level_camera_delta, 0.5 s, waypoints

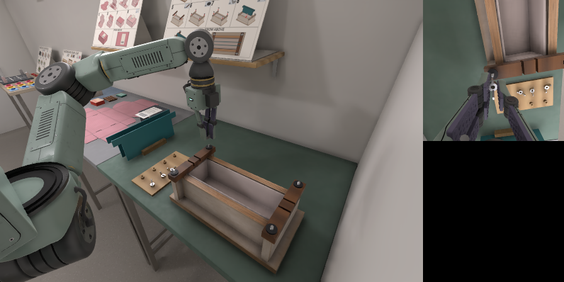R -32 309 529, 0 100 0, -76 0 -65, 11. Base. Camera 478, -3 54 84, 100 5 0

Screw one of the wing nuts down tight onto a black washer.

R505510496500498500489 B500500500
